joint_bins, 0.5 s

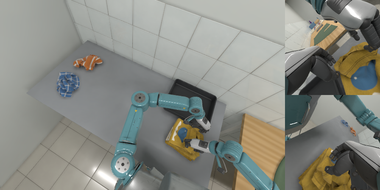R joints 100 27 -75 112 99 -70 -16, 416 6 915, 1 -4 -100, -17 98 -4, 31, tips 15 24 124, 21 69 125, 4 70 125. L joints 105 31 -81 94 -78 62 161, 540 33 916, 0 -1 -100, -17 98 -1, 31, tips 15 -24 124, 21 -69 126, 4 -70 125. Torso joints 170. Base. Camera 134 213 1692, 41 25 -88, 63 -77 7

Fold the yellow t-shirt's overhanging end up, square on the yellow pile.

153 71 110 88 122 97 150 82 128 128 128 128 128 128 128 128 128 99 175 149 159 147 99 96 82 128 128 128 128 128 128 128 128 128 128 128 128 128
